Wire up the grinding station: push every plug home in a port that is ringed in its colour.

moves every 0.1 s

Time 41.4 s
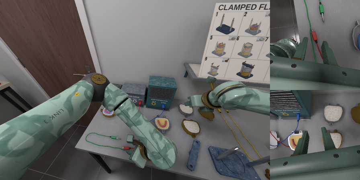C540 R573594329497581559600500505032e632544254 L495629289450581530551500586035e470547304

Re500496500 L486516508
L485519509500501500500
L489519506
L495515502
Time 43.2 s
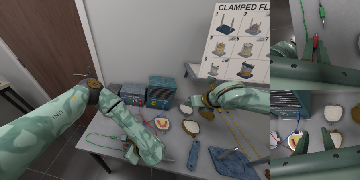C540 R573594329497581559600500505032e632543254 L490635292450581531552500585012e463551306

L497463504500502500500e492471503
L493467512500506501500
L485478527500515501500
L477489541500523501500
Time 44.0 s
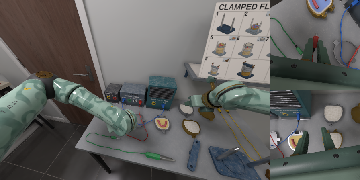C540 R573594329497581559600500505032e632543254 L475618321473582551589500546012e422550307

L469500553501531500500
L470502553501531500500
L472503551501531500500
L474505549501529500500
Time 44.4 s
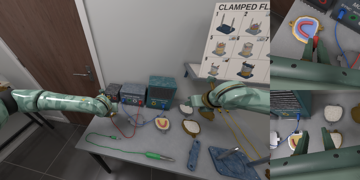C540 R573594329497581559600500505032e632543254 L462619343498581558600500502012e396554294

L482509543501521499500
L492514535501512499500
L500518529500506500500
L504519526500502500500
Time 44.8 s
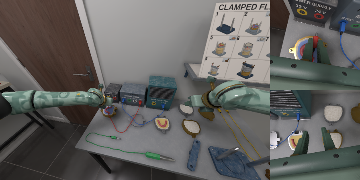C540 R573594329497581559600500505032e632543254 L458624360511581558598500481012e393556292

L504513521e516505511
L503507515e511501508
L502503507
hold
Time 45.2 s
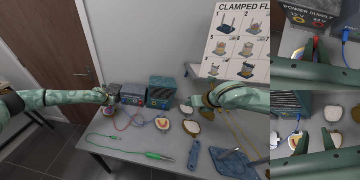C540 R573594329497581559600500505032e632543254 L459628366511581558598500481012e398557295

hold
hold
L500502505
L501503510
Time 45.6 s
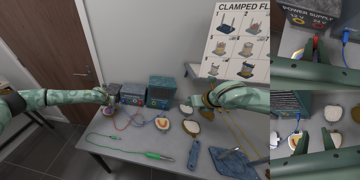C540 R573593329497581559600500505032e632543254 L459628367511581558598500481012e398557295

L502503511
L503502511501500500500
L502500511
L502499510
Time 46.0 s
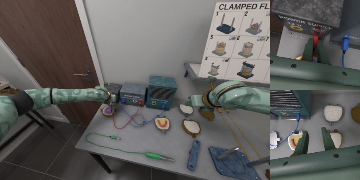C540 R573593329497581559600500505032e632543254 L460629373511581558598500481012e402558298

L502499510501500500500
L502500512502500500500
L502500511
hold
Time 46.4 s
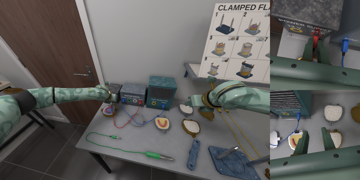C540 R573593329497581559600500505032e632543255 L460629375511581558598500481012e404558299

hold
hold
L502500511503500499500
L503501515504501499500
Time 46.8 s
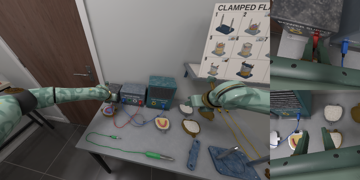C540 R573593330497581559600500505032e633543255 L461629376511581558598500481012e404558300

L503500516503500499500
L502500515501500499500
L502500512
L501500508
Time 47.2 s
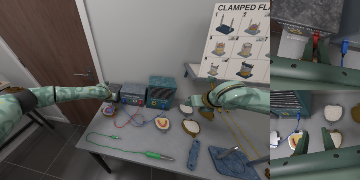C540 R573593329497581559600500505032e633543255 L460629375511582556598500481012e405558300

L501501504
L500501501503500500520
L501500501
hold
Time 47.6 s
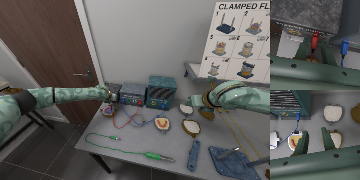C540 R573594329497581559600500505032e632543253 L460629375511581558598500481032e403558298

L500499499
L499499498
L499495495
L498489489
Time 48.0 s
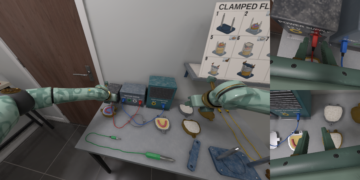C540 R573593329497581559600500505032e632543254 L460628373511580559598500481032e403558298

L496478479
L495471469501502499500
L497472460503508499500
L500478453506515498500
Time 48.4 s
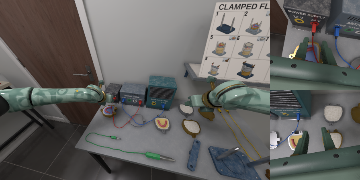C540 R573593329497581559600500505032e632543254 L459617359517578561596500473032e392553291

L505488445509524496500
L508496438509532495500
L509502435505536496500
L509506435500537500504e478487469
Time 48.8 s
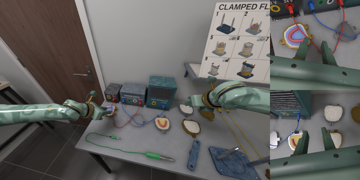C540 R573593329497581559600500505032e633543254 L462616333548570553574500433032e376553274

L508510438495537505500
L506514442493535509500
L504520450494526508500
L502523459495517506500
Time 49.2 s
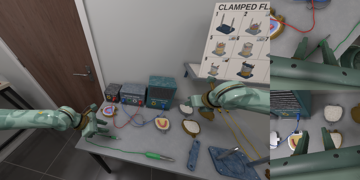C540 R573594329497581559600500505032e632543254 L464623310556579524539501408036e373547270

L501520471497509504500
L501514483
L501507492
L500502498
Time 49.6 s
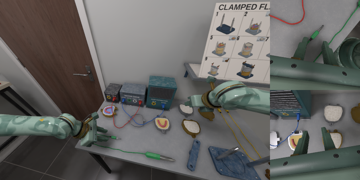C540 R573594329497581559600500505032e632543254 L464628304555581520534500406036e374550270

hold
hold
L506505501500501500500
L512510504
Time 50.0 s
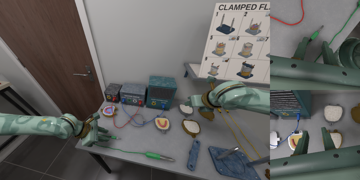C540 R573594329497581559600500505032e632543254 L465629304556581520533500406036e375550271

L516517506
L517520506500501500500
L512519504
L506515502
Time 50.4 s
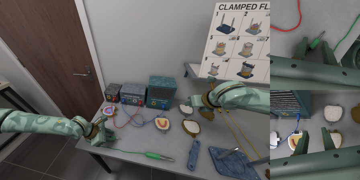C540 R573594329497581559600500505032e632543254 L472638306556581519532500405036e381556279

L501510500
L500505499
L500501500
hold
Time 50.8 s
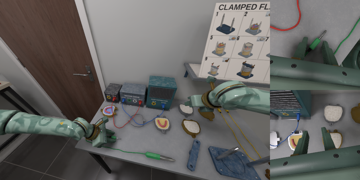C540 R573594329497581559600500505032e632543254 L472640307556581519532500405036e382558280

L500499500500500500464
hold
hold
hold
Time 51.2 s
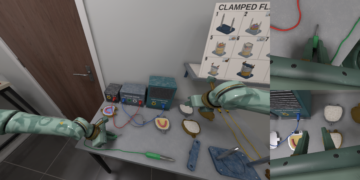C540 R573594329497581559600500505032e632543254 L472640307556581519532500405012e382558280

hold
hold
L500493499
L500484500500499500500
L501475504500497500500
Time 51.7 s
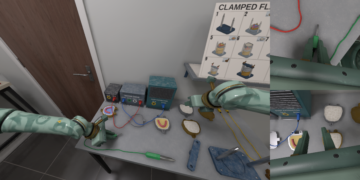C540 R573594329497581559600500505032e632543254 L472635307555581520533500406012e381556279

L504470509500493500500
L510473523500482500500
L515480538500471500500
L518486547501464500500
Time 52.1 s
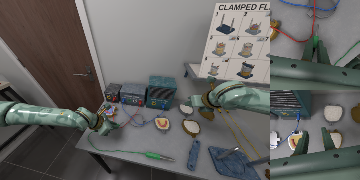C540 R573594329497581559600500505032e632543254 L477625319547581535561499421012e383554283

L518488551501461500500
L518489552501459500500
L518490550501460501500
L515497543501469501500
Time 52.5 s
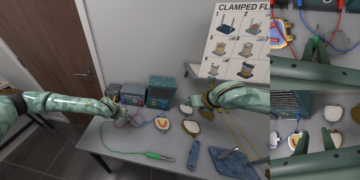C540 R573594329497581559600500505032e632543254 L484621340520581555594500467012e402558297

L511505537501479500500
L507514532501489500500
L505519528501496500500
L504515523
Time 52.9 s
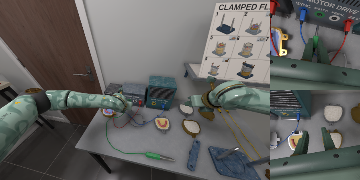C540 R573594329497581559600500505032e632543254 L487627354511581557598500481012e414561302

L503508517
L502503508
hold
hold
hold
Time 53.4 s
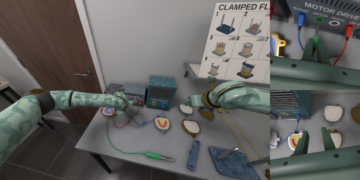C540 R573594329497581559600500505032e632543254 L488628357512581558598500481012e416563303

hold
L500503503
L501505507
L502504509501500500500
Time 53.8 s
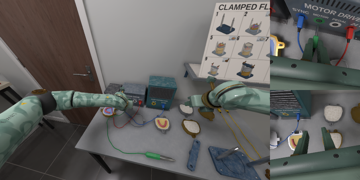C540 R573594329497581559600500505032e632543254 L489630359512581558598500481012e417563303

L502501509
L501500509
L501499510
L502499510
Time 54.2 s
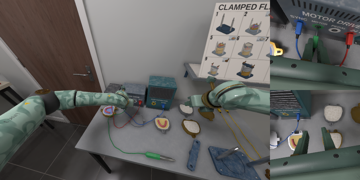C540 R573594329497581559600500505032e632543254 L489630363512581558598500480012e419564304

L502499509
L501499505
hold
hold
hold
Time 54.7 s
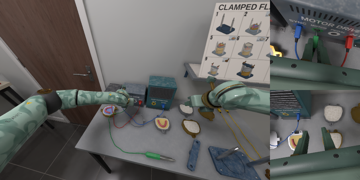C540 R573594329497581559600500505032e632543254 L490630365512581558598500481012e421564304

L500499505502500500500
L501500510
L502500513502500500500
L503500516503500499500
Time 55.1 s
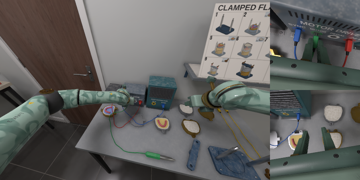C540 R573594329497581559600500505032e632543254 L490630368512580559598500480012e422564305

L503500518
L502500517
L502499515502499500500
L502499515501499500500
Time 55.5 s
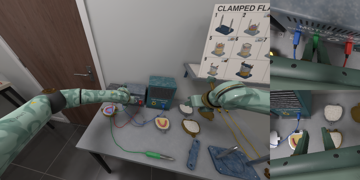C540 R573593330497581559600500505032e633543255 L491630370511581557598500481012e424564306

hold
hold
L501499511e503496502
L501499508e500497501
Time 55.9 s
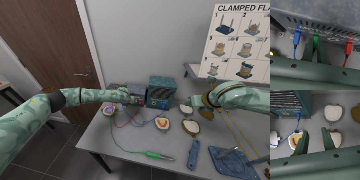C540 R573593329497581559600500505032e633543255 L491630370511581557598500481012e424563306

L500500505
L500500502503500499520
hold
L501500501501500500500
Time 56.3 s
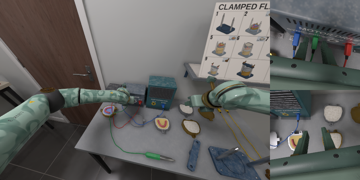C540 R573594329497581559600500505032e632543254 L490630369512580559598500481032e423563305

L500500499
L499498498
L498494494
L498488489
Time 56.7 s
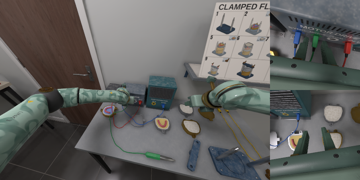C540 R573594329497581559600500505032e632543254 L490628368512580559598500481032e422562305

L497477479
L497469470500499500500
L503468463500496500500
L512474458500492500500
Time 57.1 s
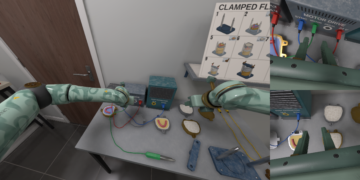C540 R573594329497581559600500505032e633543254 L491616354510580560599500485032e417556304

L522483457501489500500
L526490460501488500500
L522495470500490500500
L514497481500493501500
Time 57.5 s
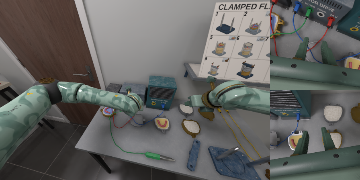C540 R573594329497581559600500505032e632543254 L499612339501579561600500500032e427554308

L506499491
hold
hold
hold
B500497499
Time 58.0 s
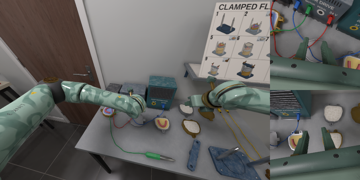C540 R573594329497581559600500505032e632543254 L500612338499579561600500501032e430554308

B501491497
L501499499 B501484495
L502499499500500500500 B501477493
B502471491
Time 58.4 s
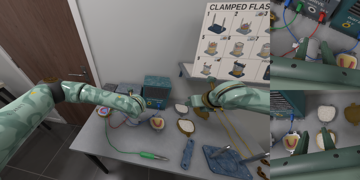C540 R573594329497581559600500505032e631543254 L500612338499579561600500501032e428553308

B502466489
L501500500 B502461487
B503456486
B503451485
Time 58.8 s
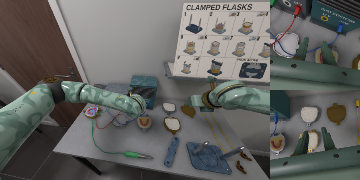C540 R573593329497581559600500505032e630543255 L501612338499579561600500501032e427554308

B503448484
B503445482
B503443481
B503442482
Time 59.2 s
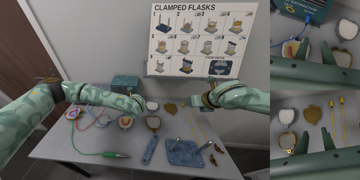C540 R573594329497581559600500505032e629543255 L501612338499579561600500501032e426554308

B504442482
B504442481
B503442481
B503444482
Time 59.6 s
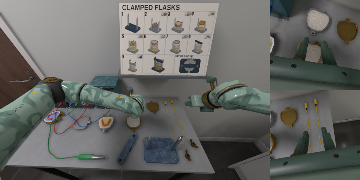C540 R573594329497581559600500505032e629543254 L500612338499579561600500501032e426554308

B503446483
B503450484
B503454486
B502458487
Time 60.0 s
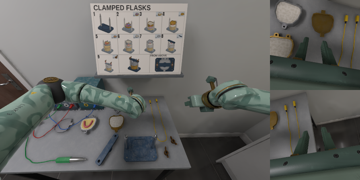C540 R573594329497581559600500505032e630543254 L500612338499579561600500501032e427554308

B502463488
B502468490
B502474492
B501481494
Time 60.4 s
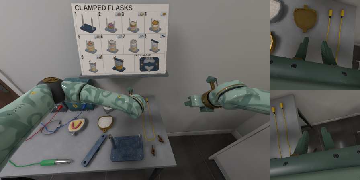C540 R573594329497581559600500505032e631543254 L500612338499579561600500501032e428554308

B501488496
B500494498
hold
hold
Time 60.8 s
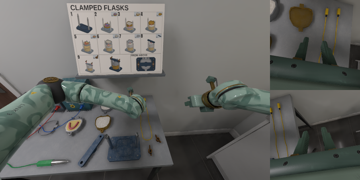C540 R573594329497581559600500505032e632543254 L500612338499579561600500501032e430554308

hold
hold
R499503504 L501503502
R497508509 L502507506500499500500
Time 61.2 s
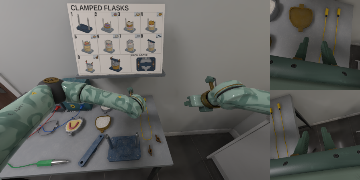C540 R573595331497581559600500505032e632543255 L501613339499579561600500502032e430554308

R494516518500499500500 L505514513
R491523527501499500500 L507519521500498500500
R488530535501499500500 L509521530500498500500
R486535540501498500500 L511521537
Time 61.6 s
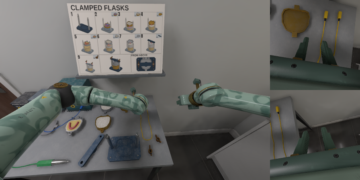C540 R569606343496581559600500506032e627548264 L504621350497580561600500504032e435559308

R486537543502498500500 L511517543500499500500
R486536542502498500500 L511513545
R487531537 L510508541
R489526530501499500500 L508505533
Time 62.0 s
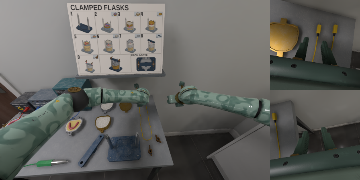C540 R563621360494580560600500509032e615556276 L509627368496580560600501505032e445564307

R493517521 L505502522
R496510512 L503501513
R498504505 L502500506
R499501501501499500500
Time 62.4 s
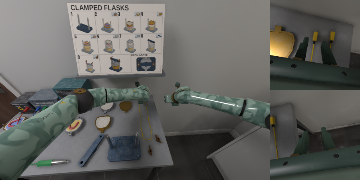C540 R561625365494580560600500509032e609560280 L510628373496580560600500505032e450565306

L500499500
hold
hold
hold
L500504504
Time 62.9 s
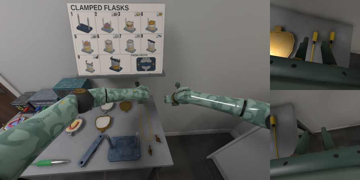C540 R561625365494579561600500510032e610560280 L510628373497580561600500505032e450565306

L500510510500499500500
L500517514500498500500
L500520515501498500500
L500519510
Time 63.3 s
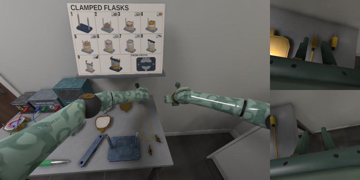C540 R561625365494579561600500510032e610560280 L510636379495579561600500508032e457569304

L500515504500499500500
L500509501
L500504500
hold
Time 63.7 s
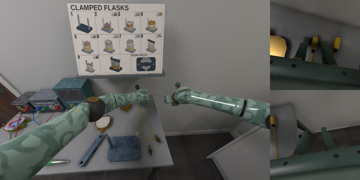C540 R561625365494579561600500510032e610560280 L510640380495580560600500508032e461571302

hold
L500499499500500500468
hold
L500499500
